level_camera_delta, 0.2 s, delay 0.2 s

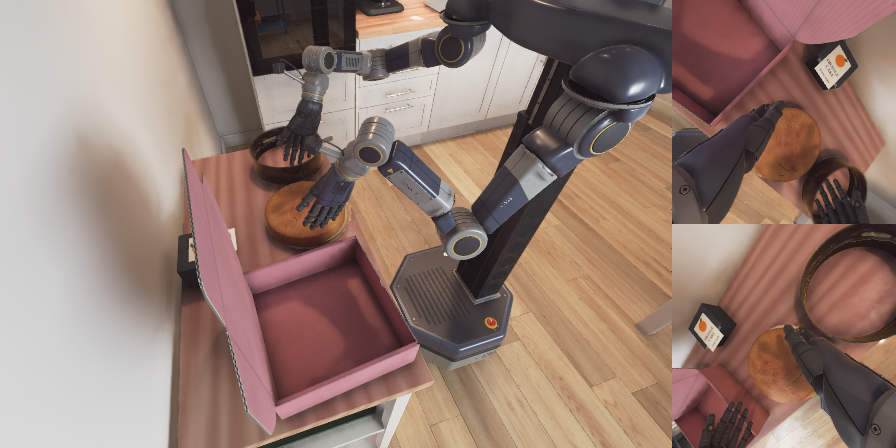R -114 508 735, 6 43 -90, -49 80 35, 29, tips 56 104 74, 27 143 96, 4 153 102, -17 144 99, -40 123 85. L -75 508 601, -44 43 79, 23 -80 56, 29, tips 56 -104 74, 27 -143 97, 5 -153 102, -18 -145 97, -40 -122 87. Base. Camera 694, -3 74 67, 100 4 0

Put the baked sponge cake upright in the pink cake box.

R495554502500500500499m500500500r500502497l500499501 L494553505t500500500i500500500r500500500l500498497
